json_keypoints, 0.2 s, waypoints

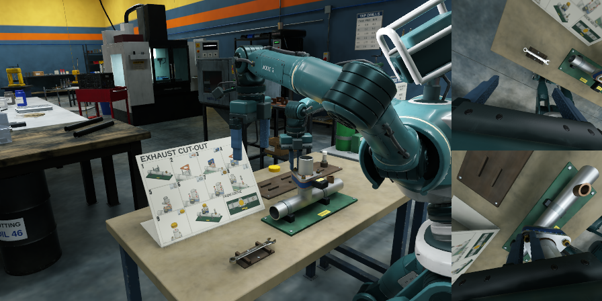R 427 -37 153, -1 -1 -100, -81 -59 1, 14. L 352 370 335, 0 0 -100, 0 -100 0, 110. Base. Camera -59 1002 554, 59 -76 -28, -80 -60 -4
{"right": {"points": [428.2, -36.2, 272.8, 441.0, -27.3, 152.6, 413.6, -47.2, 153.0]}, "left": {"points": [351.7, 370.4, 455.4, 351.8, 305.5, 335.3, 351.6, 435.5, 335.4]}, "base": [0.0, 0.0, 0.000]}

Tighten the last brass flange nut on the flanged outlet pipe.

{"right": {"points": [428.2, -36.2, 272.8, 445.9, -25.7, 152.6, 408.7, -48.9, 153.0]}}
